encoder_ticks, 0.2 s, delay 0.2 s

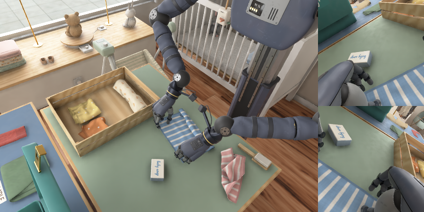R joints 34 38 -89 99 -3 -60 101, 428 -123 826, 2 12 -99, 99 -13 0, 20, tips 15 23 124, 15 72 125, 7 44 74, -10 41 66, -22 39 60. L joints 19 25 -60 88 9 -42 55, 465 42 824, -5 -24 -97, -98 20 0, 20, tips 15 -23 124, 15 -72 125, 6 -43 74, -10 -40 66, -21 -39 59. Torso joints 878. Base. Camera 872 328 1604, -46 -51 -72, -76 65 3
2434,2476,1035,3177,2008,1362,3197,20,15,23,124,15,72,125,7,44,74,-10,41,66,-22,39,60,2267,2338,1370,3049,2155,1568,2679,20,15,-23,124,15,-72,125,6,-43,74,-10,-40,66,-21,-39,59,878,0,0,2048

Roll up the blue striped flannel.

2429,2470,1036,3160,2002,1372,3199,20,15,23,124,15,72,125,7,43,74,-10,41,65,-21,39,59,2265,2331,1370,3031,2151,1580,2678,20,15,-23,124,15,-72,125,6,-43,73,-10,-40,66,-21,-39,60,878,0,0,2048
